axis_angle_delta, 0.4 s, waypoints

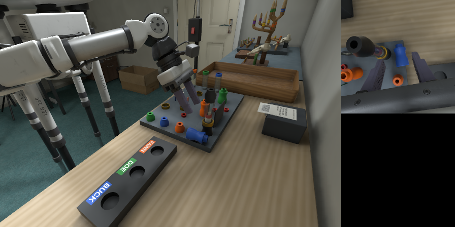R 756 44 153, 50 6 -86, 11 -99 0, 51. Camera 947 -325 387, -50 68 -54, 82 57 -4

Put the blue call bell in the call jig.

position: 0.0 0.0 -9.9
